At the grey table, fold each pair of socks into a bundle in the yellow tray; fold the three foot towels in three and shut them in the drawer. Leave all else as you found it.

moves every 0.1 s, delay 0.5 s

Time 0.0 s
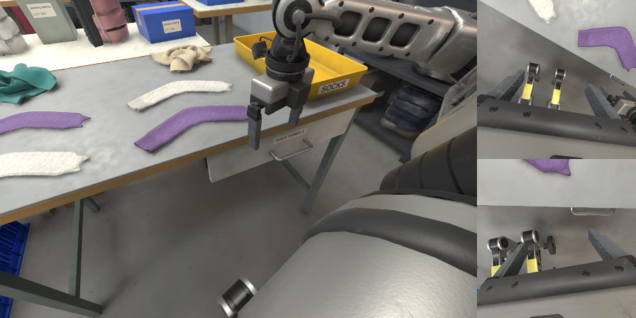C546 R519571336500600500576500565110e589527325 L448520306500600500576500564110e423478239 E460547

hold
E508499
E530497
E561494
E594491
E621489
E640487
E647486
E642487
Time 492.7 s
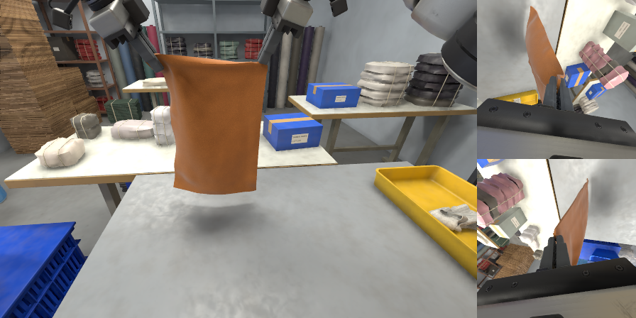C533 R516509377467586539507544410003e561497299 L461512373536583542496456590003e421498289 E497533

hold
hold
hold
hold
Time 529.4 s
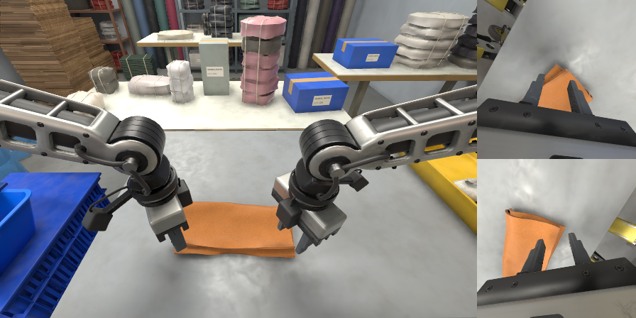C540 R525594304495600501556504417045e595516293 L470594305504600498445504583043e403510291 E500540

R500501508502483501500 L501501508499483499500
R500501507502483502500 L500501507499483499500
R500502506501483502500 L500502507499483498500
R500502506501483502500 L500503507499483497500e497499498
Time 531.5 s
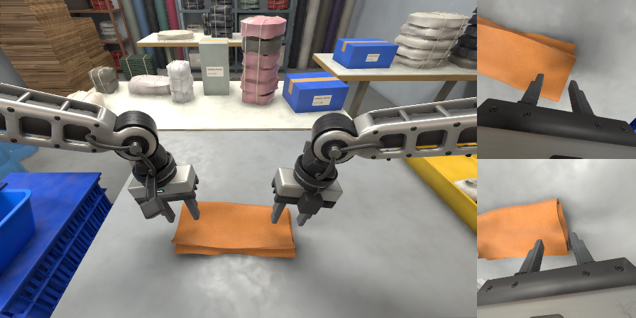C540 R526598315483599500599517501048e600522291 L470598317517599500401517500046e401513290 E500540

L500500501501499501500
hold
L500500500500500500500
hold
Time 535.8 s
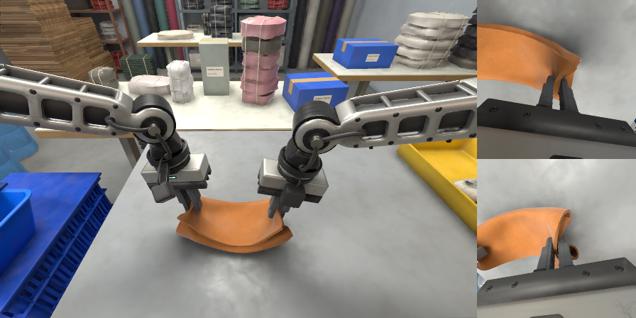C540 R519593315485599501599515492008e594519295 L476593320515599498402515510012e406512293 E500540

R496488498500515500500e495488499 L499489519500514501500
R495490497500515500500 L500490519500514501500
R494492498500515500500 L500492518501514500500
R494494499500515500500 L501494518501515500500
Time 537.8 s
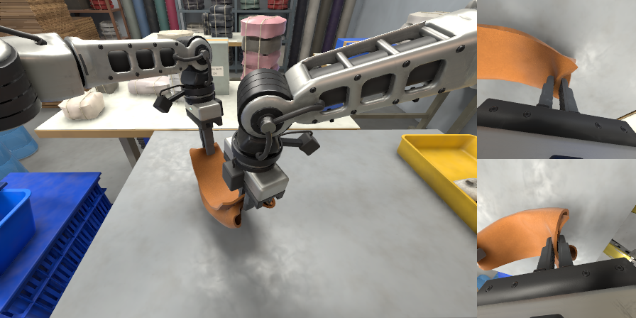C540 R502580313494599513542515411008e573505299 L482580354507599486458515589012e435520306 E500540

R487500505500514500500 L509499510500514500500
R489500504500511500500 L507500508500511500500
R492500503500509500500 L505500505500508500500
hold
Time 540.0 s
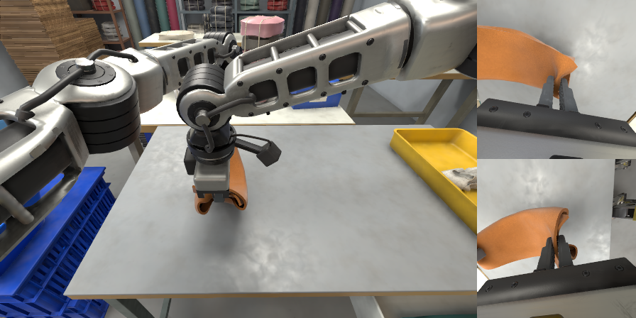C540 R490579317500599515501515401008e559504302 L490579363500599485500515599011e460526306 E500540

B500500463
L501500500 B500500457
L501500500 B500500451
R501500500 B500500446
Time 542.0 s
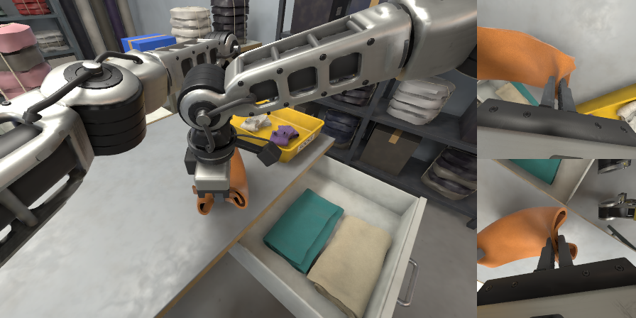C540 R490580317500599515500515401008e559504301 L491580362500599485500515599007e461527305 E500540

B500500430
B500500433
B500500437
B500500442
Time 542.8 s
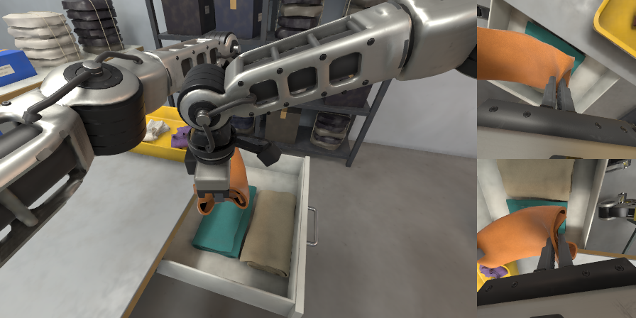C540 R490580317500599515500515401008e559504301 L491580362500599485500515599005e461527305 E500540

B500500472
L499500500 B500500478
B500500485
R499500500 L499500500 B500500492
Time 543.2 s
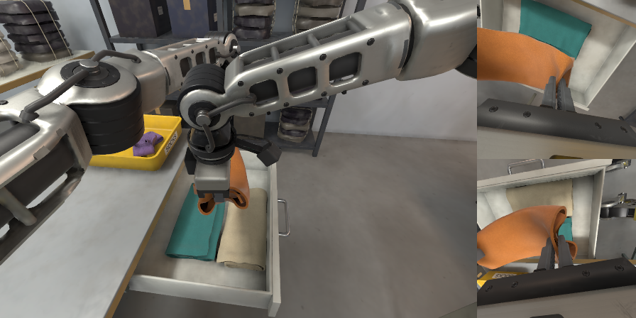C540 R490580317500599515500515401008e559504301 L490579362500599485500515599005e461526305 E500540

hold
hold
hold
hold
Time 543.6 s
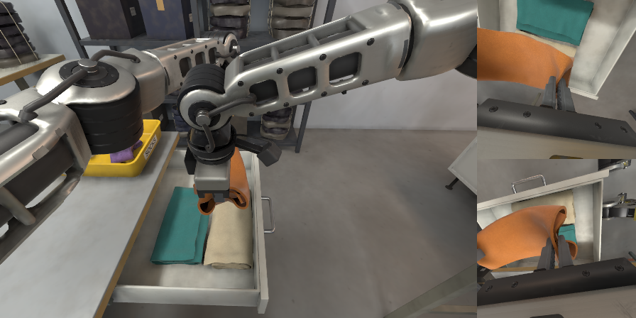C540 R490580317500599515500515401008e559504301 L490579362500599485500515599005e460526305 E500540

hold
R500503500 L500503500
R500509500e500509500 L500509500e500509500
R500517500e500517500 L500517500e500517500
R500523500e500522500 L500523500e499522500
R500525500e500523501 L500525500e499523500
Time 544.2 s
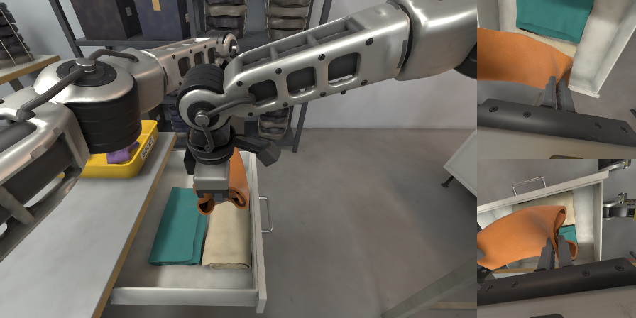C540 R490580317500599515500515401008e559504302 L490580362500599485500515599005e460526305 E500540

R500522500e500521500 L500523500e499521500
R500520500e500520500 L500520500e500520500
R500520500e500520500 L500519500e500520500
R500520500e500520500 L500520500e500520500
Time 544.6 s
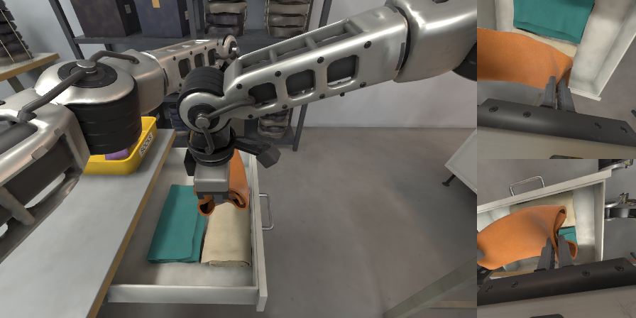C540 R490581317500599514500514401008e559503302 L490580362500599485500515599005e460525305 E500540

R500519500e500520500 L500519500e500520500
R500518500e500519500 L500518500e500519500
R500514500e501516499 L499514500e501517500
R500507500e501510499 L499507500e501510500
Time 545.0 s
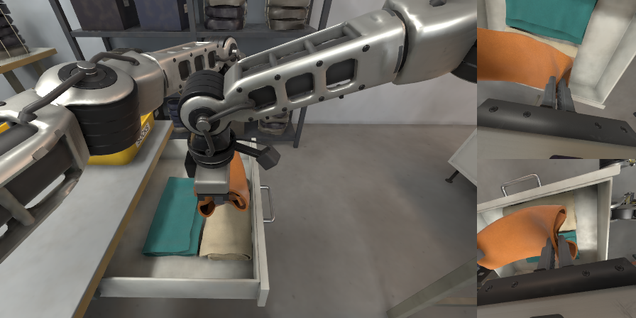C540 R490581317500599515500515401008e558504302 L490581362500599485500515599005e460526305 E500540

hold
hold
hold
R500501500
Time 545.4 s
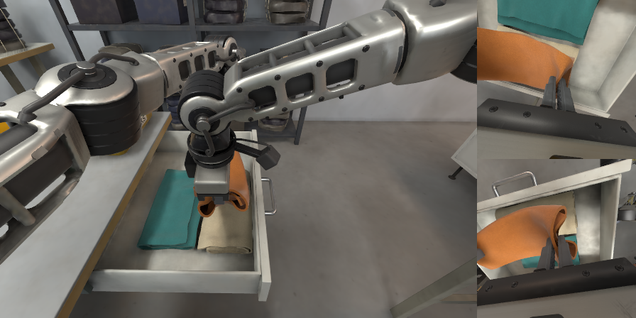C540 R490581317500599514500514401008e559505302 L490581362500599485500515599005e460527305 E500540

hold
hold
R501506500499501500500 L502507500501500500500
R502513500498501500500 L503514500502501500500
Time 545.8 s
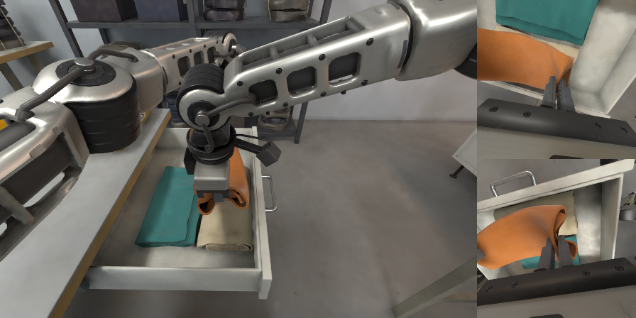C540 R490580317500599515500515401008e559504302 L490580362500599485500515599005e460526305 E500540

R502519500497501500500 L504520500503501500500
R503523499497501500500 L505523500504501499500
R503525499497501500500 L505525500504501499500
R503525499497501501500 L504525500503501500500
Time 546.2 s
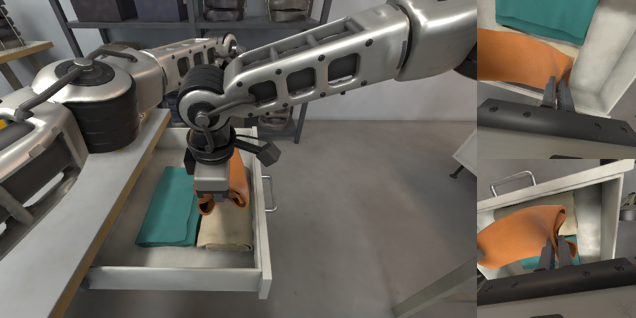C540 R490581317500599514500514401008e559505302 L490581362500599485500515599005e459526306 E500540

R503524500 L503525500502501500500
R503525500 L503525500
R501525500 L502525500
R501524500 L501524500
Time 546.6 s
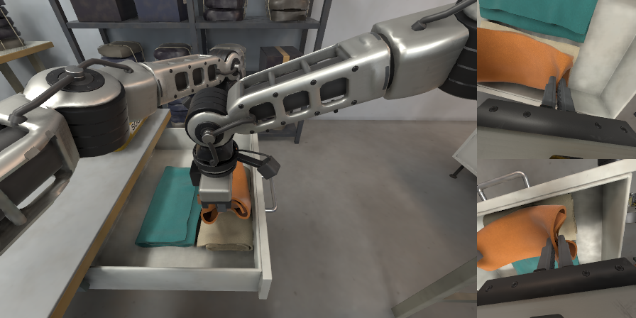C540 R492590317501600509499509400008e559511304 L492590362500600490501510600005e454529306 E500540

R501519501 L501519500
R500514501 L501514500
R500507501 L500508500
hold
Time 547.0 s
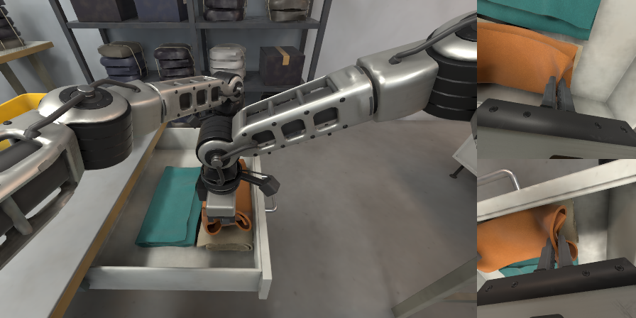C540 R492601317500600508498508400008e558517306 L493602362500600492502508600005e455535306 E500540

hold
hold
R500501497498500499512 L500499504502500501515
R500500493496500499532 L500498507504500501535
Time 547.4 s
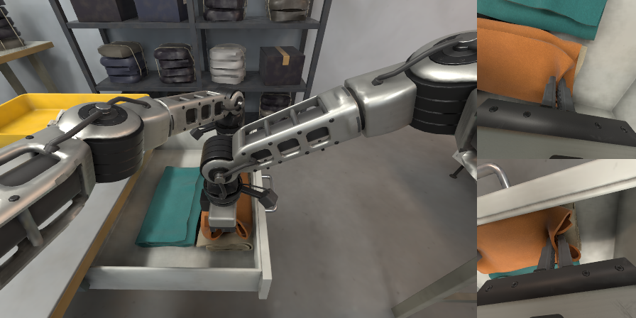C540 R493607317500600508498508400008e557521306 L494608362500600492502508600005e457539306 E500540

R500499490496500500500 L500497510505500500500
R500497489497500500512 L499497511506500500512
R500497487 L500498513507500500500
R500497486e498494499 L501498514508500500500
R499497485e499494499 L501497515509500500500
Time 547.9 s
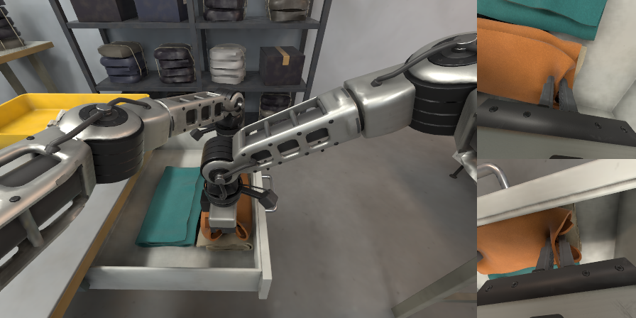C540 R493608316500600506499506400034e557521306 L494607363500600494502506600034e457539306 E500540

R499497485e498494499 L500496515509500500500
R499494487 L500494514509500500500
R500489489 L500489512509500500500
R500481493 L500480506
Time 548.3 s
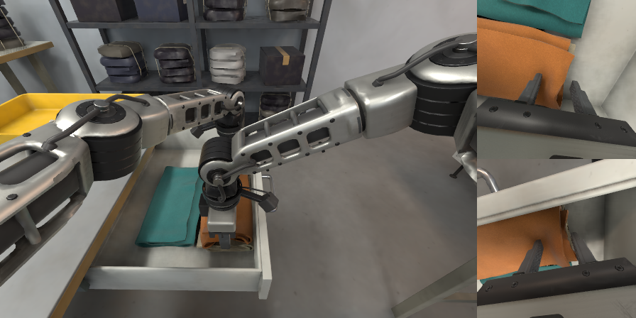C540 R493607312501600503499503400052e557521306 L493607367500600502502498600052e457538306 E500540

R500472499 L500472501
R500464507 L501464493499500499500
R500460514 L500460486497500500500
R500462519 L499462481495500500500
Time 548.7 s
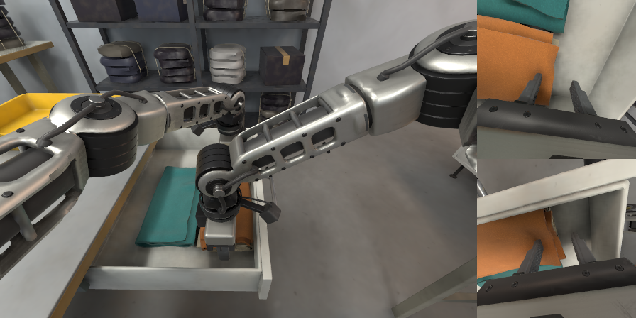C540 R492604305501600503499503400052e557517305 L494604374500599517502483599052e454535307 E500540

R500469520 L500469480494500500500
R500482513 L500482487495500500500
hold
L500500500
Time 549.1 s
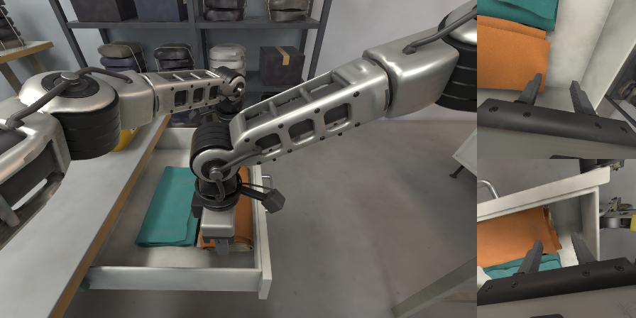C540 R492593305500600503499503400052e559511304 L494593374500598519502481598052e450528307 E500540

hold
hold
hold
R507498506500501504495 L493495498
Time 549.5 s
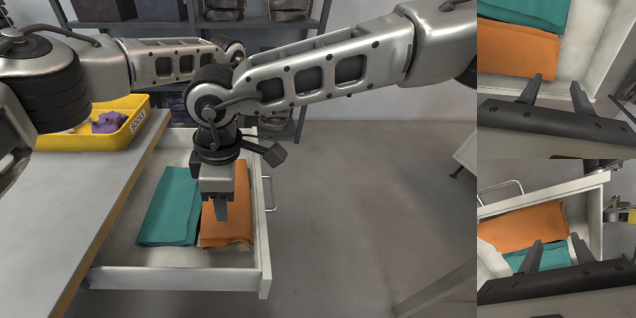C540 R492580313500600503499503400052e562507302 L494580367500599513502487599052e446520306 E500540

R514496513500501509486 L486489496
R521494519500500513500 L480483494499500500500
R524493522500500515493 L476481492e476484495
R525495523500500515500 L472482490
R524498522500500514495 L470484487499500500500
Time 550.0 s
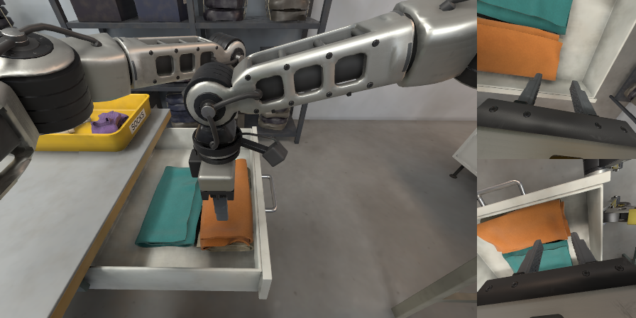C540 R493580313500600503499503400051e564507302 L494580367500599512502488599052e445519306 E500540

R523502520499500512500e532515488 L469485483
R521504519499500511496 L469486480
R519506518500500510500 L469489478
R518507517500499510495 L469490477
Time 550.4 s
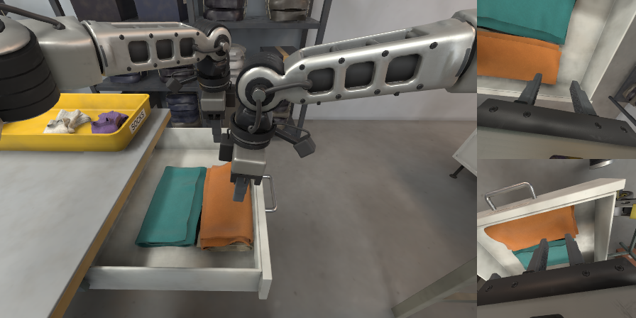C540 R501577320483598503497503400031e579511300 L486573364500599511502489599052e437515305 E500540

R516508515499499510500 L469492477
R514509513499500510500 L469493476
R511509511500500509500 L469495476
R510509510500500507497 L470496475e470498477
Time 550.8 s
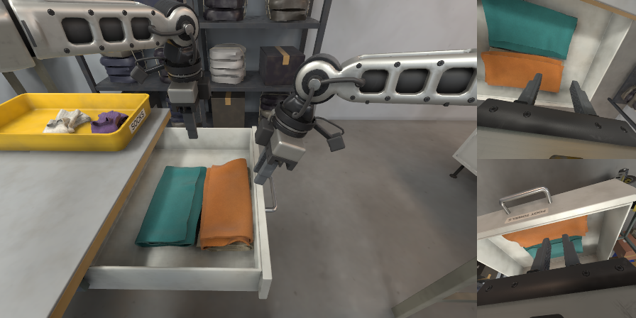C540 R512578330462593502497501400022e596520293 L470566356500599511502489599052e417508298 E500540

R509511510500500506500 L470497474e471499475
R508512509500500506500 L470498474e472502474
R507513508500500506500 L470499474
R505514506500500506500 L470498474
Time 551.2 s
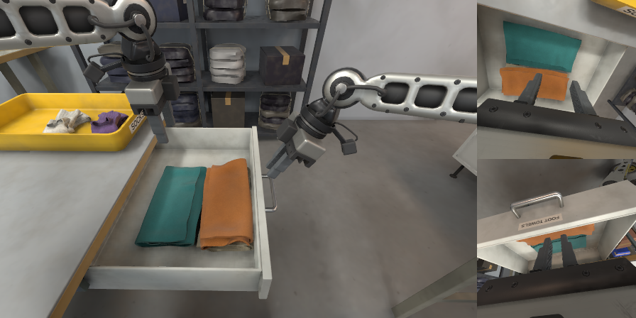C540 R519581337449586501498500400017e603527290 L457562346500599511502489599052e402507289 E500540

R502515503500501505500 L470499475
R500515501500501503497 L469500475
R498515501 L469500475
R497516500 L470500476
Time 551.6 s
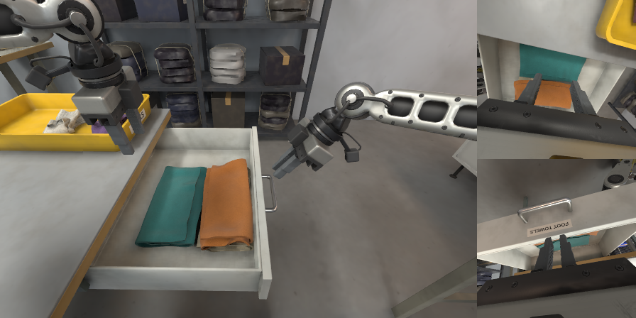C540 R522587341441580501498500400014e605533288 L443561334500599511502489599052e389508277 E500540

R498514500 L475500481
R498510500 L483500487
L491500493
hold
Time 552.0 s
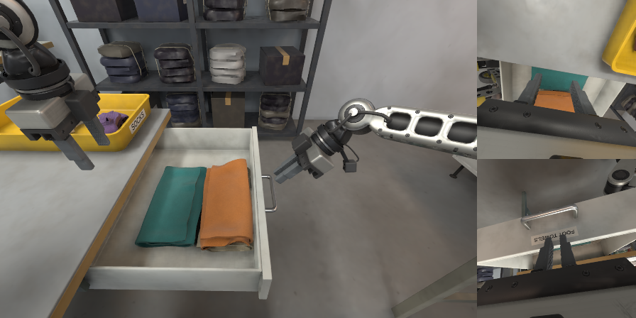C540 R523593342436577501498499400011e605538288 L430561323500599511502489599052e379514264 E500540

hold
hold
R501492502501500497500
R501483504503501493500
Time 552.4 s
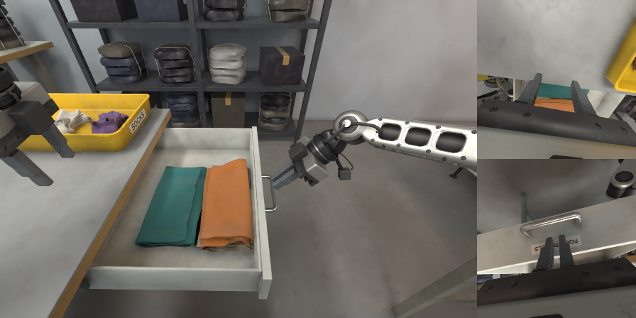C540 R522598342436577501498499400011e604540288 L420561316500599511502489599052e374518255 E500540

R500477506504502488500
R499476509504502486500
R495481513504502485500e482472513
R490489516505503484500
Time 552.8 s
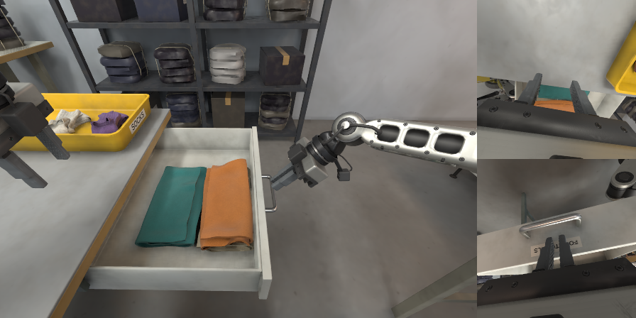C540 R522597342437578502498500400011e604539289 L420561315500599510502490599052e374518255 E500540

R484494520506503484500
R479497521506502485500
R476499521506502486500
R475502520506502487500
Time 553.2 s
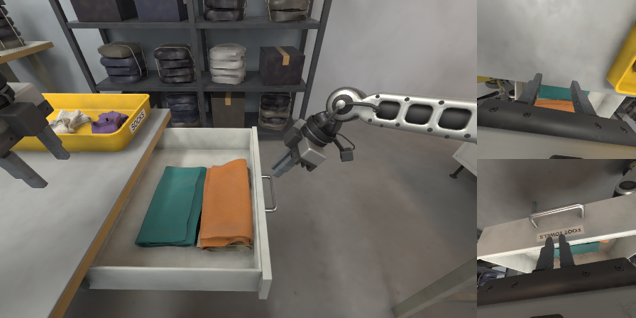C540 R522588346454588508495507400011e599529293 L420561315500599510502490599052e374518255 E500540

R475508519505501488500
R475512518504500489500
R480520514503500491500
R486525511503500493500
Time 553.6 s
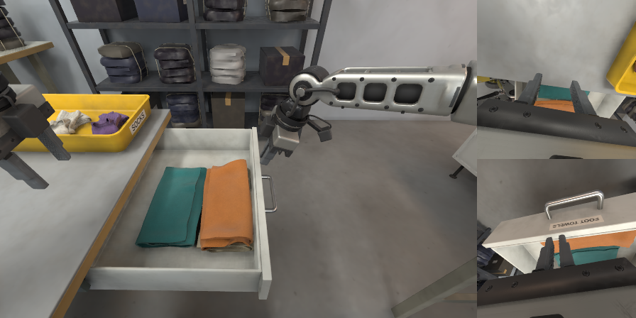C540 R514586354473595517494516401011e587523299 L420561315500599510502490599052e374518255 E500540

R492524507502500496500
R496518503
R499510501
hold
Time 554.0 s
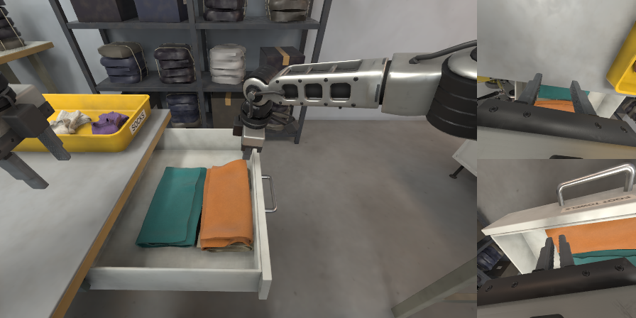C540 R503592363492597523497523403011e563523306 L420561315500599510502490599052e374518255 E500540

hold
hold
R500501500
R500503500
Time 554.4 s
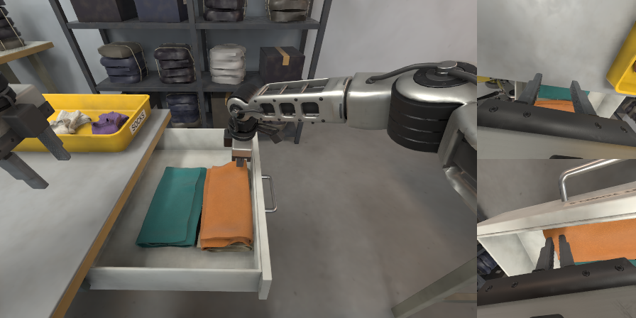C540 R500600365495597525498525403011e557528307 L420561315500599510502490599052e374518255 E500540

R500506500
R500506500
R500506500500501500500
R500505500
R500506500
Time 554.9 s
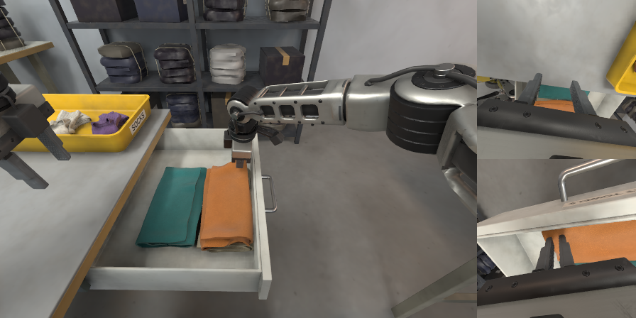C540 R500600365495597525498525403011e557528307 L420561315500599510502490599052e374518255 E500540

R500506500
R500505500
R500505501
R500506500
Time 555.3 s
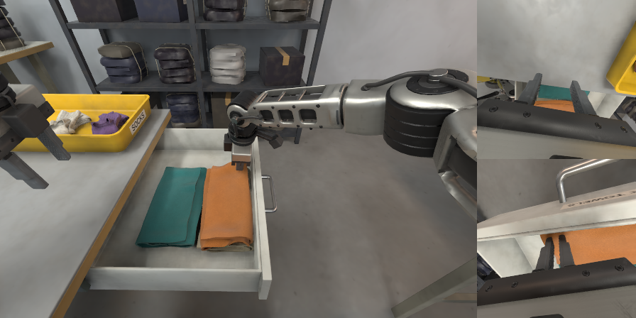C540 R500603365495597525497525403011e556530307 L420561315500599510502490599052e374518255 E500540

R500506500
R500506500
R500506500500500499500
R500506500
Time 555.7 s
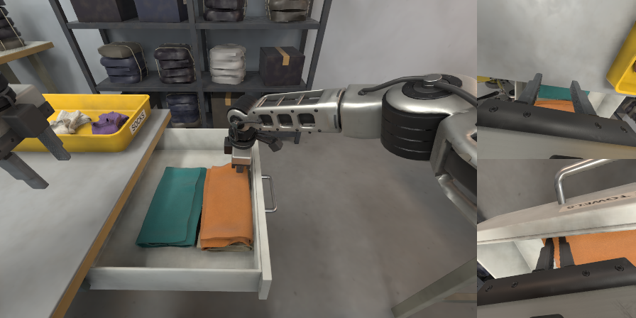C540 R500605365495597525497525403011e556531307 L420561315500599510502490599052e374518255 E500540

hold
hold
hold
R500493499499500500500
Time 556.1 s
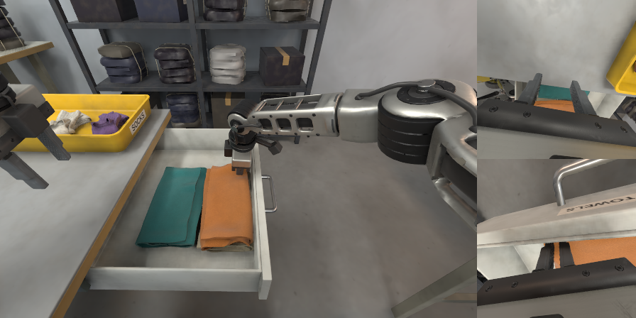C540 R500608365496597525497525403011e555532307 L420561315500599510502490599052e374518255 E500540

R500483499
R500473498
R501467497499500502500
R507467494498500505500e520479497
R513472490497499509500
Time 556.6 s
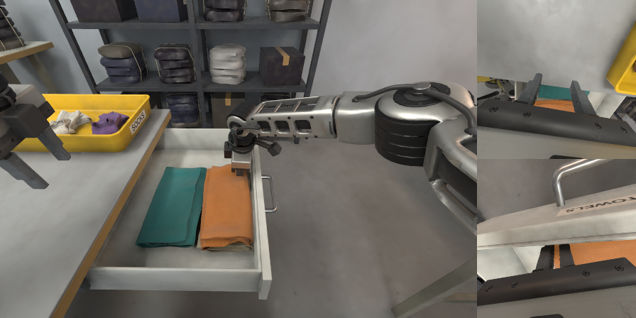C540 R500608365496597525497525403011e555532307 L420561315500599510502490599052e374518255 E500540

R519478486496499510500
R522483483495500511500
R524491481495499512500
R525498480495498513500
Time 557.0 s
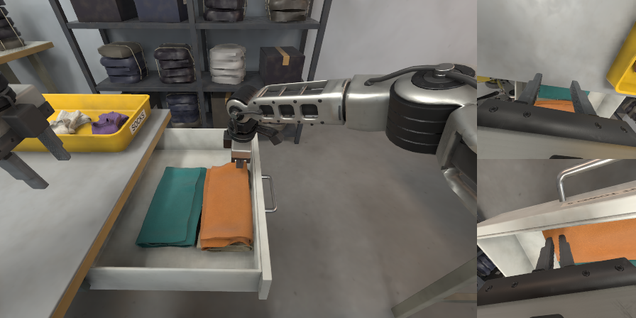C540 R501596364494597524496524403011e560524307 L420561315500599510502490599052e374519255 E500540

R524502479494498514500
R522503479494498514500
R516504482495498514500
R510507484495498515500
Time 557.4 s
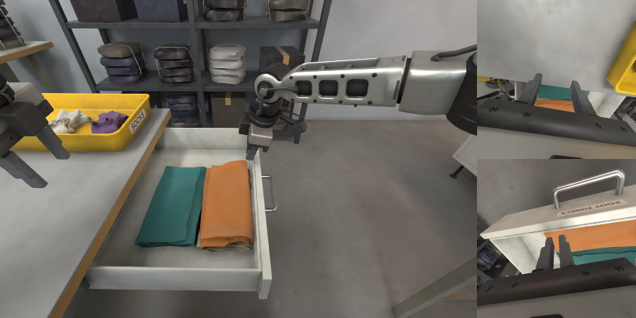C540 R509587357478596518494517402011e580521302 L420561315500599510502490599052e374518255 E500540

R504515487495497515500
R499523491496497514500
R497523494497498511500
R498517496498499508500
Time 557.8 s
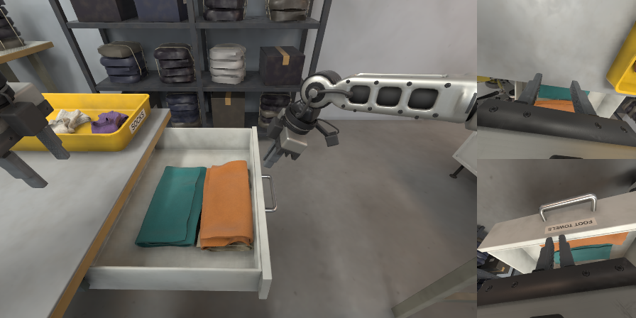C540 R520587348458590510494508401011e597528294 L420561315500599510502490599052e374518255 E500540

R499509498
R500503499499500501500
hold
R500500500
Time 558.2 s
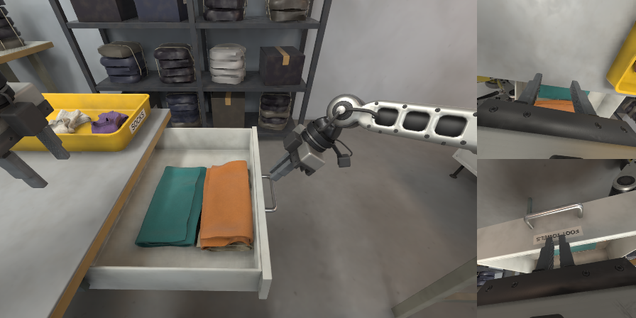C540 R521595343440580502497501400011e603538290 L420561315500599510502490599052e374518255 E500540

hold
R496501500
R491501500501499500500
R488501500
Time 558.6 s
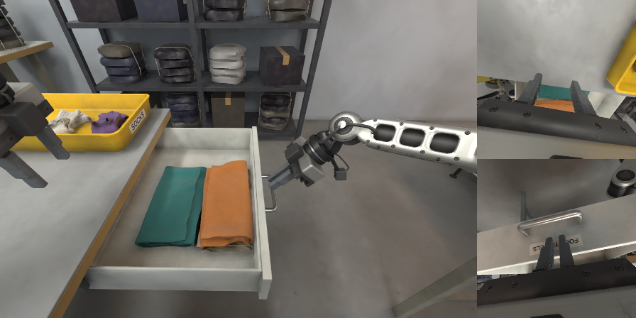C540 R520598342436576501498500400011e603541289 L420561315500599510502490599052e374518255 E500540

R488500500
R486500500
R481499500e489495509
R475500500e485496511
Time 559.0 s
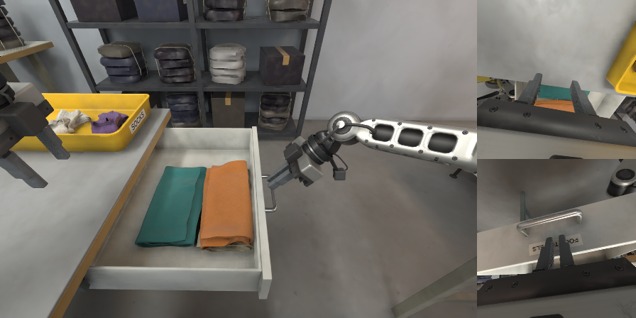C540 R519598342435576501498499400011e602541290 L420561315500599510502490599052e374518255 E500540

R472500500
R468500501
R465500501
R463500501
